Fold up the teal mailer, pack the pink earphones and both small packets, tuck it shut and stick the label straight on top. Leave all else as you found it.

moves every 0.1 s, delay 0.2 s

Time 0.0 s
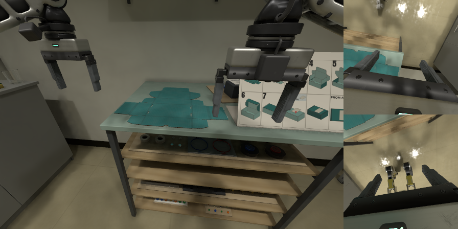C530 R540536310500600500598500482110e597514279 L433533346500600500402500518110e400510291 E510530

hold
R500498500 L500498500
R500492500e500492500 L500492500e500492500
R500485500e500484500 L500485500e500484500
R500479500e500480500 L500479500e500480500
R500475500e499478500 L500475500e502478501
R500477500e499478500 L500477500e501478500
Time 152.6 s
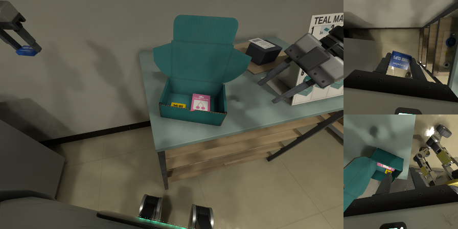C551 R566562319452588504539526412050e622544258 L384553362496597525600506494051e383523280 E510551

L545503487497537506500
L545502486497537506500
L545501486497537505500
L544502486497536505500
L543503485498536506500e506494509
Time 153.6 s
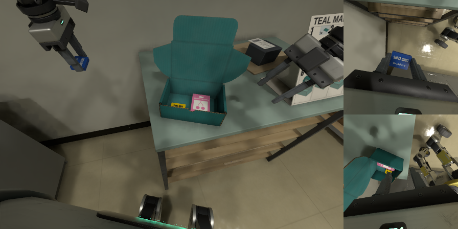C551 R566562319452588504539526412050e622544258 L433557347502598517506517402051e386522285 E510551

L541507489501537506500
L541507490501537506500
R500499501 L541507490501536506500
R501494505498503503500 L542507490501536506500e523496521
R501487511495507507500 L544506491500535505500e527494522
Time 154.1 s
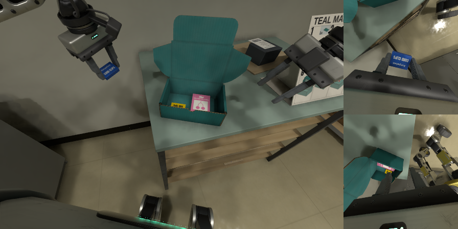C551 R566562319452588504539526412050e622544258 L456560340502598518438515423051e394522295 E510551

R501480518492511511500 L549505493497528504500
R502475525489514515500 L555506495494522503500
R504478531487517518500 L559507497493519502500
R505484535486519519500 L561507498494519501500
R506487536485520520500 L560506498494519502500
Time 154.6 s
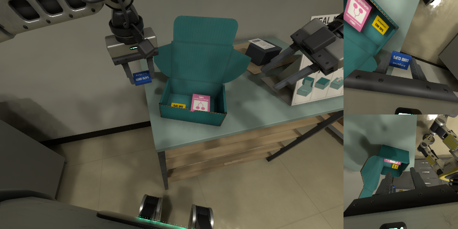C551 R567554327439579503521520404050e619543263 L482564336503599512405506470051e413520309 E510551

R504490536486519519503 L559505498493519502500
R493498531489515514500 L558506497493519502500
R481507526493510509492 L555511497494518501500
R471516521 L540523500496512501500
R465521518500501501491 L523534502498506500500
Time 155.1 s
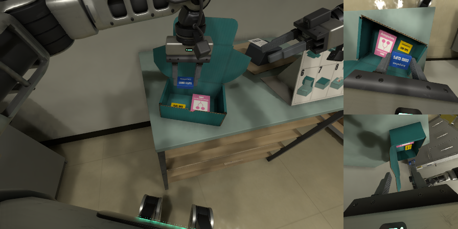C551 R568548345417556510485494401053e611543273 L516567334500600497400500506051e446521317 E510551

R466519513 L509540503
R471516507 L501539503
R476514503 L499532501
R481511502500500500460 L499523500501500500515
R490506501500500500460 L499512500500500500511
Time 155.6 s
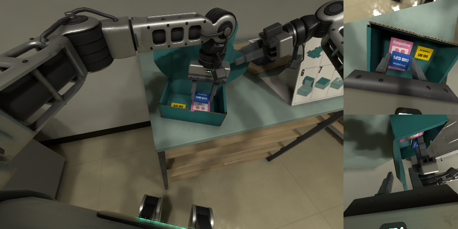C551 R551557354416553511481491402042e604549279 L528585335499600493402500519051e460530317 E510551

R497502500500501500488 L499503500500500500500
hold
R500501499500500500500
hold
hold
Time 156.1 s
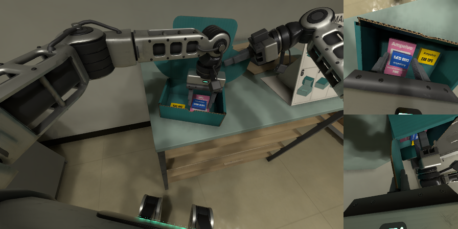C551 R546560355416553512480491402003e602551279 L528591335499600493402500519062e459533317 E510551

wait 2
L500490500
L501478500
L500466501
L497459502499499500497
L484462503497494498507
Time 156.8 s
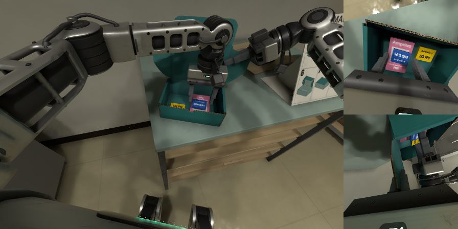C551 R546560354416553512481492402003e602551279 L528585335499600494402500519062e459531317 E510551

L469471503493489495505
R499501500 L454482506490485492500
L445488508489482492495
L442489509488481492500
L443489509488481491495e443505487
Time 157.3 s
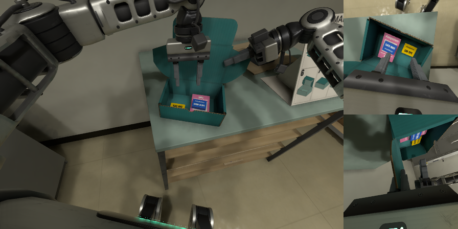C551 R546560354416553512481491402003e602551279 L512568337510598484401510500049e445525318 E510551

L447489511488481491500e451504484
L454490513488480492500e462505484
L466491517487478491500e472506487
L476490520485476489500
L485491523484474488500
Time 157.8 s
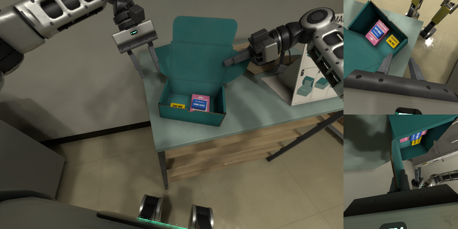C551 R546560354416553512481491402003e602551279 L483562343535589471411522459044e415528311 E510551

L491493526485473488500
L493494528485474489500
L494495531485474489500
L503498536486476489500
L512501540488480491500
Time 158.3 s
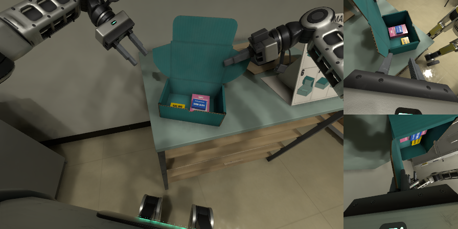C551 R546560354416553512481491402003e602551279 L476557357568568473448519416044e410532307 E510551

L523505537491484493500
L530507528494488495505
L530506509496493497500
L525504490498498500505
L519502476497500501500
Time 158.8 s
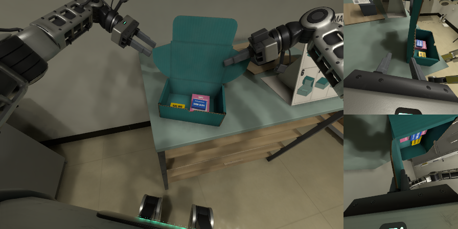C551 R546560354416553512481491402003e602551279 L486559375584553486480507402049e421536313 E510551

L518502470495500501507
L515501473494500501500
L522501478493500501500e497499499
L529501486494500501500
L532501493496500501489
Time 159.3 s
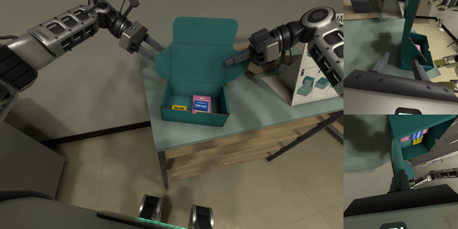C551 R546560354416553511482491402003e602551279 L495559363583553482481497402061e415539310 E510551

L529501498497500501500
L524501501499500500460
L514500501500500500460
L504500501500500500479
hold
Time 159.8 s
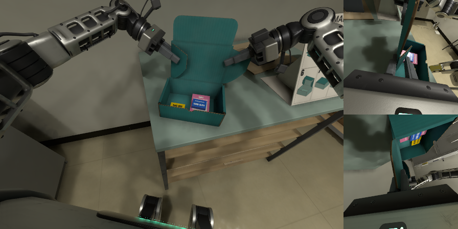C551 R546560354416553512481491402003e602551279 L509560361582553479480491402011e422538313 E510551

R499501501500500500518
hold
L501500500
hold
R502498499
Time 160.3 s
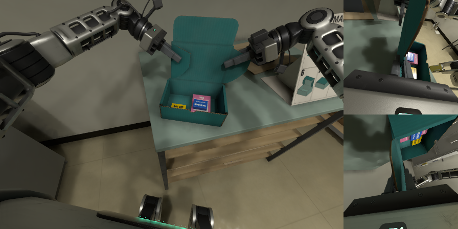C551 R546560354416553511481491402021e602551279 L509560360582553478480491402006e423538313 E510551

R510497497501500500500
R520495496503500499503
R533491494504500499500
R541489493504500499511
R543490498505500499500e513489490
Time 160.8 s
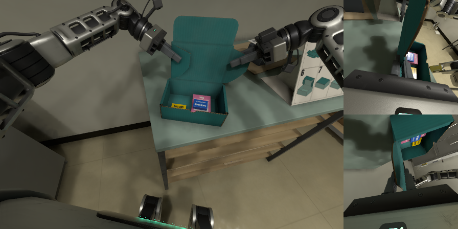C551 R552558353416553513481494402021e604550278 L509560360582553478480491402006e423538313 E510551

R536493505506500499524
R516503519506500499500
R495512529506500499500
R482514517
R476511498499500499510
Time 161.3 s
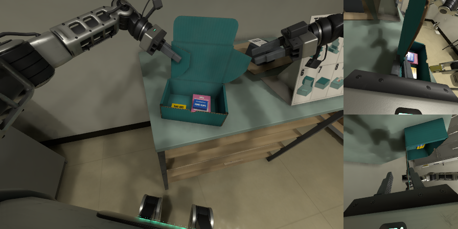C551 R568556357417552519481504402045e608546276 L509560360582553478480491402006e423538313 E510551

R473510483496500500500
R469511478494500500507
R464511483493500500500
R466506491493501501500
R466504499494501501500
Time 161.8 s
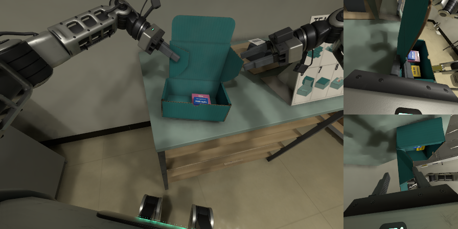C551 R558559352416553516482500402062e607550275 L509560361582553479481491402006e423538313 E510551

R468502505496501500489
R473501508498501500500
R478500509499501500460e490496510
R487499505500500500460
R494499501500500501490
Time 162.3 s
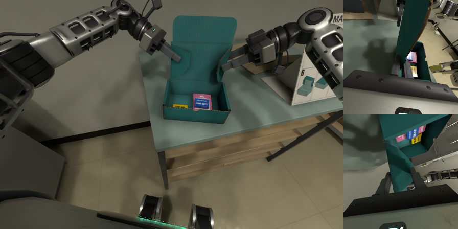C551 R542560353416553512480491402037e603552278 L509560360582553478480491402006e423538313 E510551

R498500500500500501489
hold
hold
L501500501500498500500
hold
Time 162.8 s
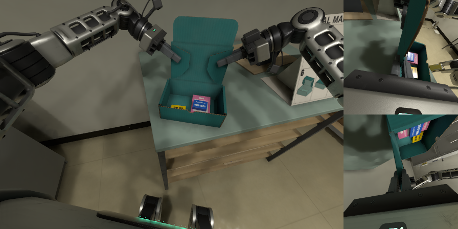C551 R540560354416553511482491402008e601551280 L509560360582553477479491403006e424538313 E510551

hold
R500500501500501500523
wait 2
R500500500
R505497499501501499500
R512492499
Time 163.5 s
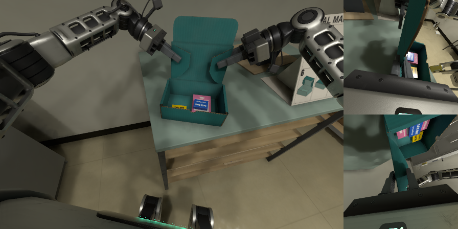C551 R540560354416552511481491402031e601551280 L509560360582553479481491402006e423538313 E510551

R523485498502500499500
R534479495503500499500
R533475501505500497500
R521472514507500494500
R505471525507500492497
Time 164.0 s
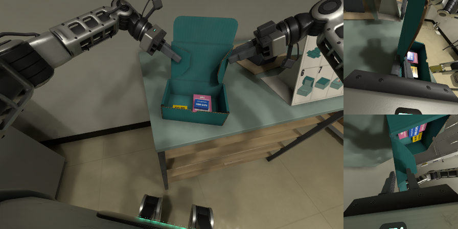C551 R550554353417554514481494402030e605548278 L509560360582553479481491402006e423538313 E510551

R493471531508500491500
R480475527506501489496
R467482518503502487500
R458487511501502487500
R455488508499502488500
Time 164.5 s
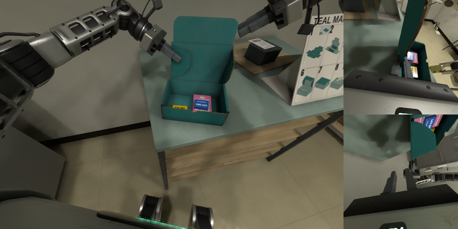C551 R551539365426563521481510402024e596533287 L509560360582553479481491402006e423538313 E510551

R455491506497501489500
R456496504495501490500
R465498497495501492508
R478498486e498496501
R489501478499501499524e518506497
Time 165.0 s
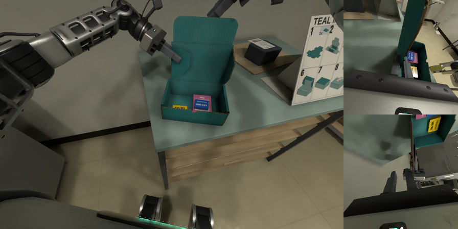C551 R527533369442579520481510402024e577520295 L509560360582553479481491402006e423538313 E510551

R493506475497500501500
R492514477495499502517
R493521482493499502500
R496526487492499502500
R497529492492500502500
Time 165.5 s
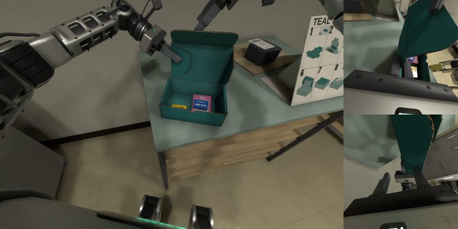C551 R520536359445582516480506402063e582524294 L509560360582553478478492403007e423538313 E510551

R498529496493500502500
R499526497494500502497
R500520498496500501500
hold
R500504500
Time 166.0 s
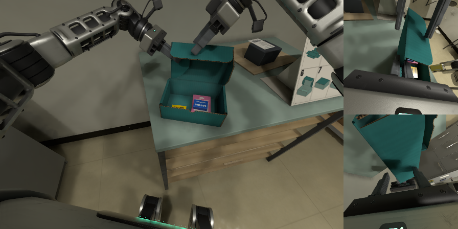C551 R519549355442582506480493402064e583532294 L509560360582553478480492402006e423538313 E510551

R500502500500500500478
hold
hold
hold
hold
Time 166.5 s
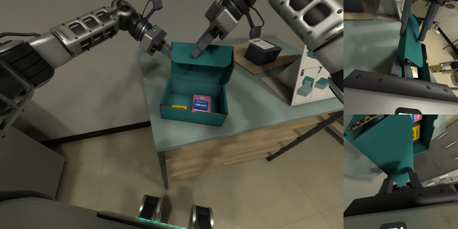C551 R519551355442581505480491402039e583533294 L509560360582553478480492402006e423538313 E510551

hold
R499502495502499499497 L499500497505499499500
R498503490504499499507 L498500492511499498500
R497504486505500499500 L498500489515499497500
R497506485505500499500e517505492 L498500489515500497524
R498506490e511504494 L498500492509501497500
R500504496 L499500497503501499500
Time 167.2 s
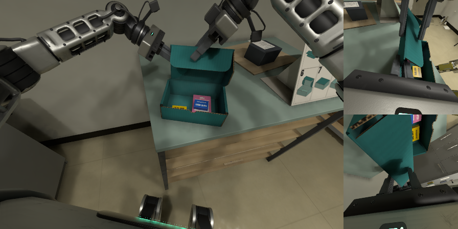C551 R518552351443582510480498402037e588535292 L509560357584553489481510402006e416539310 E510551

L500501500500500500500
L499500501
L492498503
L483495506
L471492509499500500500
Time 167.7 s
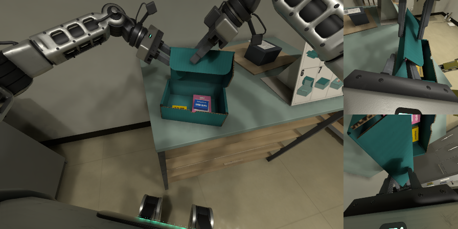C551 R518552349443582511480500402037e590536291 L508560355585553491480516403030e412540308 E510551

L463492512498500500500
L468502514497500500500
L479515515495500500493
R500503501500500500500 L491530516492500500500
R500503499501500499500 L501540517491500500481
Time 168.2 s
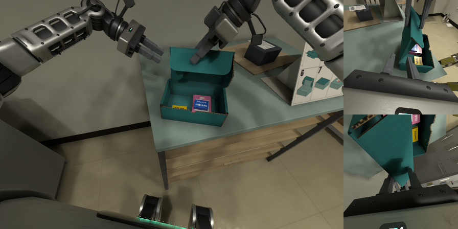C551 R518552349443582511481500402037e590536291 L492559361585552490481512403030e408539306 E510551

R499507494504500498500 L509543514491501501500
R498510488507500498500 L514541510492500501491
R497514484509500497500 L522536502
R496517482510500496500 L529531495499500500500
R495520482512500495500 L530522491500500500500
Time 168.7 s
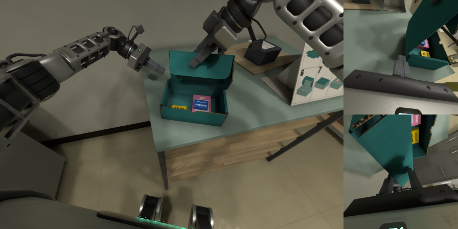C551 R517554345445582518480509402038e593538289 L495580368585550481480497402000e422547311 E510551

R496521484513501494500 L528514492
R497521486514501494500 L524507494
R498522488514501494500 L520505495
R498522490514501494500 L512502498
R499522491514501494500 L503501500e500497501
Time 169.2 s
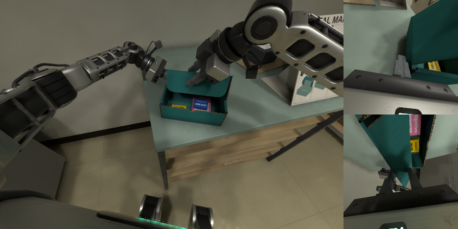C551 R515563336454579540481536408038e601543283 L510589364584550481480496402000e429553312 E510551

R499520493513500496500
R499518493509500498533e501523491
R498514487498500500500e496524494
R497510482487500502540e493517498
R497507484482500503500e493508502 L500500500
